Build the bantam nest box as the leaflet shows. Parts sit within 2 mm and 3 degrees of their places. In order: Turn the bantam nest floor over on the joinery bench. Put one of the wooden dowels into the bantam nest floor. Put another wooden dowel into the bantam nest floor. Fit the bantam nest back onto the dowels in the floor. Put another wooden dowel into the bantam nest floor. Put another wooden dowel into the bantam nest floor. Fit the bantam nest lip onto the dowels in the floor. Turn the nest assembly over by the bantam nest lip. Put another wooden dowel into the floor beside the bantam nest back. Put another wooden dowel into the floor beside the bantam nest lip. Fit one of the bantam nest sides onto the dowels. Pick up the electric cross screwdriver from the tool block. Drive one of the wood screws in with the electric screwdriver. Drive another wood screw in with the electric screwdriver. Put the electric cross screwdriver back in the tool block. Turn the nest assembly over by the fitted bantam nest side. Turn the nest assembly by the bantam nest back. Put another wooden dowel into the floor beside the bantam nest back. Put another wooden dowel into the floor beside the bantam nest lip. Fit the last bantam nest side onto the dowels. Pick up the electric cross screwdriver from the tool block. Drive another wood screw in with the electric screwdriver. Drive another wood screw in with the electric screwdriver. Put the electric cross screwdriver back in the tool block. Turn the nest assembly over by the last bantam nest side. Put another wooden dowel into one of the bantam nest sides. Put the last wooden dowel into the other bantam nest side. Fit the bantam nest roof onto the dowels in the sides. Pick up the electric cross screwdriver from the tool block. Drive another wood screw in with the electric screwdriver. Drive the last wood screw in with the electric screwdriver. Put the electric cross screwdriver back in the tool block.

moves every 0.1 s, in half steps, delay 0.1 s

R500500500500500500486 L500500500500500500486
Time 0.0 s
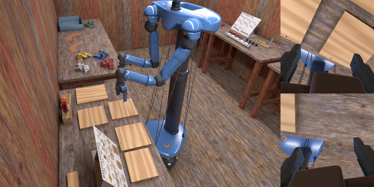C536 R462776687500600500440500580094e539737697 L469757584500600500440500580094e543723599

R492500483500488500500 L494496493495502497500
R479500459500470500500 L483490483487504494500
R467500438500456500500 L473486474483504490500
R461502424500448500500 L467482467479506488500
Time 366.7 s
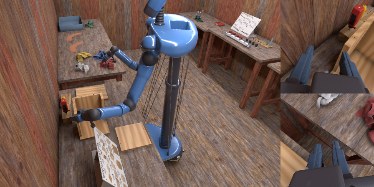C536 R406760742444575536543489590020e506753698 L394744515425551542553508584050e488743546

R433554437487482479500 L538464480497438505500
R433554437489482478500 L542462481500440508500
R433552439490482480500 L549462481502440512500
R438550440488484481500 L553462482500440515500
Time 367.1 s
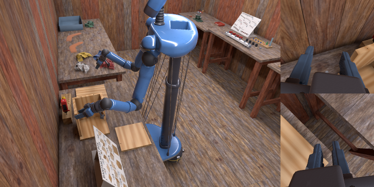C536 R388774726456587520527491596020e487746698 L404735510412547498503510599050e502753562

R443546444488486481500 L559460482501442516500
R447542449488486483500 L566460482501442518500
R451536456491488486500 L568460483501446518500
R457532463492490488500 L566462484500452521500
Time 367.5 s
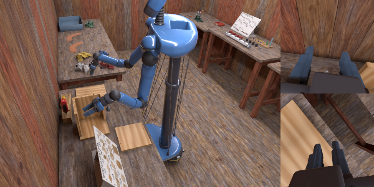C536 R376784713467594508516497599020e472735698 L417727506417537459458506590050e512757574

R465528467493490490500 L555470487500462519500
R473522473495492491500 L541478492500472513500
R485512486 L524488495500486506500
hold
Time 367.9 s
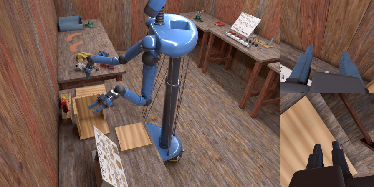C536 R369790707474597503509500600020e463726697 L428720504426527438436500577050e518757579

hold
hold
B500500501
B503495509
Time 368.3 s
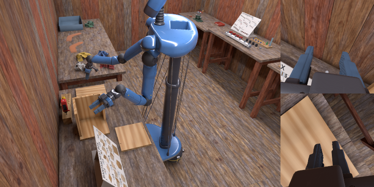C536 R368790707474597503509500600020e463726697 L429721504426527438435500576050e518757579

B509486523
B516476539
B521468551
B525462560
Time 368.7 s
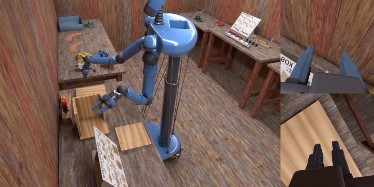C536 R359789698474596501501499600020e451726697 L437721501432527432429500570050e518757586

B527460566
L498500500500498500500 B527460568
B525463564
L502502494 B522467556
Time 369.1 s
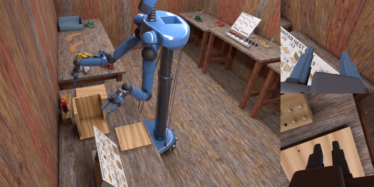C536 R341790681474597496483500599020e434726696 L452720501446527420417500556050e518757597

B518474545
B512482531
B505491514
hold
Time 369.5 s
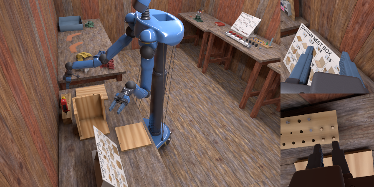C536 R328791663476597492469500595020e419726692 L465720502458527413410500543050e516757606

hold
hold
hold
hold
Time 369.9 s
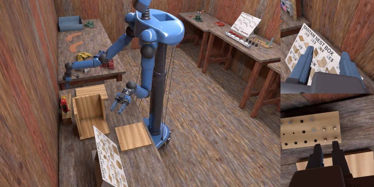C536 R329790663475597492469499595020e419726692 L466721501458527413410500543050e517757606

hold
hold
hold
hold
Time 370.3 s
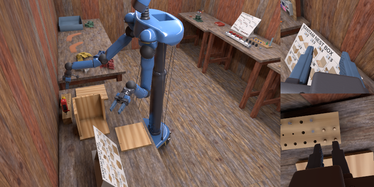C536 R328790664475597492469500595020e419726692 L465721502458527413410500543050e516757606

R502500500 L502502498
R500512500e500514500 L500512500e500512500
R500530500e500530500 L498528502e500530500
R500544500e500540500 L498542502e502540502
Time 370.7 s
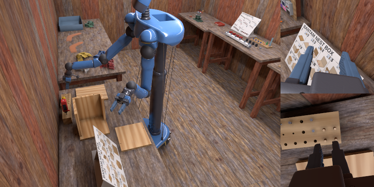C536 R329792663475597492469500595020e419729692 L466723501458527413410500543050e516760607

R498548500e498540500 L500548500e502542504
R500544500e498540500 L502546498e502542502
R500534500e500542500 L502536500e498540496
R500520500e502532500 L500520500e497530492
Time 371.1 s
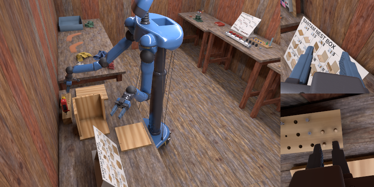C536 R329802663475597492469500595020e419736692 L465732501458527413410500543050e517768607

hold
hold
hold
L502500502
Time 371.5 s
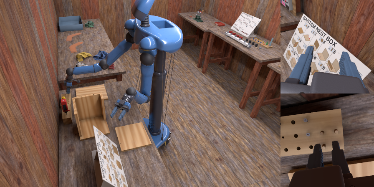C536 R329804663475597492469500595020e419740692 L465734501458527413410500543050e516771606

hold
R500508496
R500524486
R500532484
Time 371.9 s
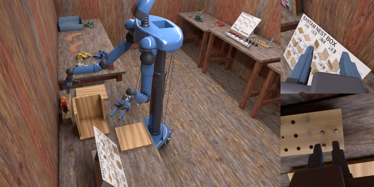C536 R329806663475597492469500595020e418739691 L465734501458527413410500543050e516771606

R501530490
R500520498
hold
hold
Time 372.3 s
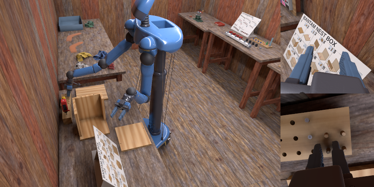C536 R329811661475597492469500595020e417737690 L465735501458527413410500543050e516771606

R502500500500500500480
hold
R500500500
hold
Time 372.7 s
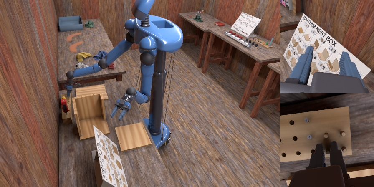C536 R329811661475597492469500595008e417738691 L465734501458527413410500543050e516771606

hold
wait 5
R498498498
hold
hold
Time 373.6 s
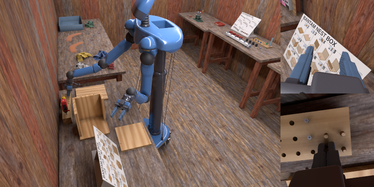C536 R329811661475597492469500595006e417737690 L465734501458527413410500543050e516771606

hold
R500478500
R500458498
R505452491500500498500
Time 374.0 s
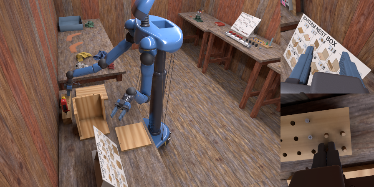C536 R328809661475597492469500595006e417738690 L465735501458527413410500543050e516771606

R514454480502500496500
R522450464503500494500
R530446449505500495500
R540438432505500495500
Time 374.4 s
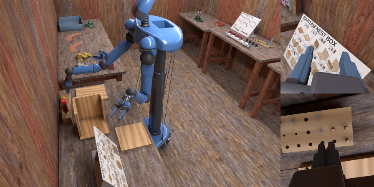C536 R332797654478597494469499595006e420739687 L465734502458527413410500543050e516771606

R552434419503500494500
R556432414502500496500
R559432412
R563432413500498498500
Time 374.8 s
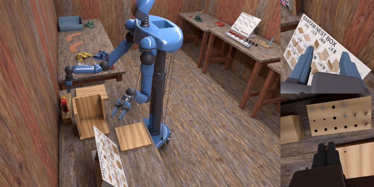C536 R343782637481598496469498595006e424738677 L465735501458527413410500543050e516771606

R562432415
R564430415
R566430417500500502500
R568432419498500502500
